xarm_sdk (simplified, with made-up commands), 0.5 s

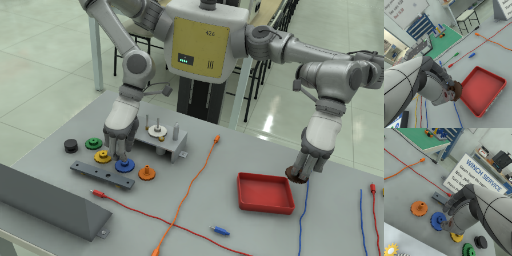R 704 -43 53, -1 0 -100, 100 -10 -1, 22, tips 15 31 135, 26 69 135, 7 70 136, -11 43 71. L 673 403 128, 0 0 -100, -100 10 0, 9, tips 16 -37 134, 26 -63 136, 7 -61 135, -11 -46 63. Camera 1286 244 648, -78 -15 -61, -27 96 11
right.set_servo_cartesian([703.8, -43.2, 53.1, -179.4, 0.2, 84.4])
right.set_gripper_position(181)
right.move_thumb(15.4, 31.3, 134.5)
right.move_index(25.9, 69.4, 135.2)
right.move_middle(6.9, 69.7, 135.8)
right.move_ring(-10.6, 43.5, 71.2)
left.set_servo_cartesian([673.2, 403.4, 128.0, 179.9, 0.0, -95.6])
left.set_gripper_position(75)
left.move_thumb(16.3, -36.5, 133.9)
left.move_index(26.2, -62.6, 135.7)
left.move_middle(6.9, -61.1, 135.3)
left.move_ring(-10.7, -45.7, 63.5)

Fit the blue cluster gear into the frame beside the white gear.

right.set_servo_cartesian([704.0, -43.6, 45.2, -179.6, 0.1, 84.4])
right.move_thumb(14.9, 30.6, 134.6)
right.move_middle(6.9, 69.6, 135.7)
right.move_ring(-10.6, 43.5, 71.3)
left.set_servo_cartesian([673.1, 403.6, 128.0, 179.9, 0.0, -95.6])
left.set_gripper_position(0)
left.move_thumb(19.3, -42.8, 132.2)
left.move_index(25.2, -57.8, 134.2)
left.move_middle(6.7, -59.4, 134.7)
left.move_ring(-10.7, -45.7, 63.4)
